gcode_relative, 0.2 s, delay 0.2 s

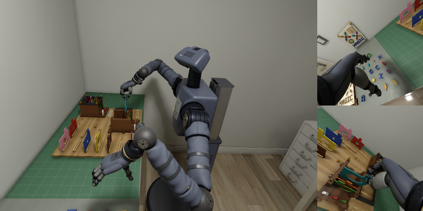R 445 -219 245, 7 -7 -100, 100 1 7, 0, tips 15 39 124, 24 52 125, 6 53 125, -10 43 56, -22 42 51. L 407 455 246, 0 0 -100, -100 0 0, 96, tips 15 12 123, 21 -106 124, 4 -106 125, -13 -107 122, -28 -104 102. Base. Camera 306 902 784, -7 -88 -46, -100 4 7

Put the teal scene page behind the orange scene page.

T1 G91 G1 X0.6 Y-0.1 Z-4.2 A0.0 B0.0 C-0.4 S0.0
